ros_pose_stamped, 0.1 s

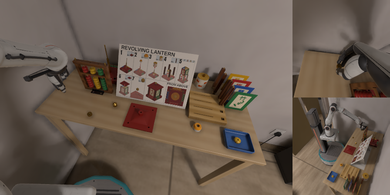R 643 187 65, 1 0 -100, 68 73 1, 15, tips 22 48 176, 34 85 178, 9 82 178, -14 58 85, -30 58 76. Camera 107 -293 622, 66 -1 -75, 2 -100 3
pose: {position: {x: 0.6432, y: 0.1870, z: 0.0645}, orientation: {x: 0.368, y: 0.930, z: 0.004, w: 0.006}}
gripper: {position: 0.0146}
thumb: {thumb_x: 0.0219, thumb_y: 0.0475, thumb_z: 0.1761}
index: {index_x: 0.0335, index_y: 0.0849, index_z: 0.1779}
middle: {middle_x: 0.0089, middle_y: 0.0819, middle_z: 0.1776}
ring: {ring_x: -0.0137, ring_y: 0.0577, ring_z: 0.0846}
little: {little_x: -0.0304, little_y: 0.0579, little_z: 0.0761}

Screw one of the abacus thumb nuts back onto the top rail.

pose: {position: {x: 0.6528, y: 0.1824, z: 0.1136}, orientation: {x: 0.345, y: 0.939, z: 0.001, w: 0.003}}
gripper: {position: 0.0000}
thumb: {thumb_x: 0.0230, thumb_y: 0.0623, thumb_z: 0.1712}
index: {index_x: 0.0326, index_y: 0.0775, index_z: 0.1757}
middle: {middle_x: 0.0086, middle_y: 0.0742, middle_z: 0.1744}
ring: {ring_x: -0.0137, ring_y: 0.0586, ring_z: 0.0812}
little: {little_x: -0.0303, little_y: 0.0588, little_z: 0.0737}
